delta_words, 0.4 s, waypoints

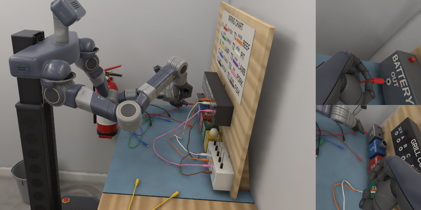R 133 557 1266, -2 100 -3, 42 3 91, 10, tips 18 29 106, 18 65 107, 6 44 74, -10 40 66, -21 39 60. L 238 740 1658, 88 47 -7, 6 -26 -96, 0, tips 17 -36 107, 19 -52 109, 7 -45 63, -10 -42 56, -22 -41 51. Base. Camera 786, 3 41 91, 100 -7 0

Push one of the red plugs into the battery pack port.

R right 0t500500500i500500500m500500500r500500500l500500500 L near 2 tipaway 0t503480488i504518486m500500500r500500500l501500501 B500500500
